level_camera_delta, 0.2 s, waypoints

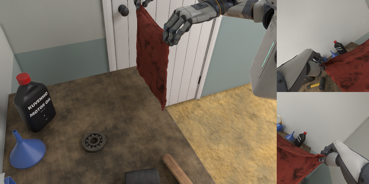R 11 328 855, -49 86 -15, -82 -51 -25, 0, tips 16 44 125, 22 59 126, 3 55 126, -13 48 122, -28 50 109. L 104 332 600, -43 89 -16, 83 46 32, 3, tips 15 -47 122, 21 -65 125, 4 -65 124, -13 -63 121, -28 -64 109. Camera 661, 0 67 74, 100 0 0

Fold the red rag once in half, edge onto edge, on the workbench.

R500500500t502528487i498483493m501491496r500500500l500500500 L500500500500500500497t503484492i500511497m500503499r500500500l500500500
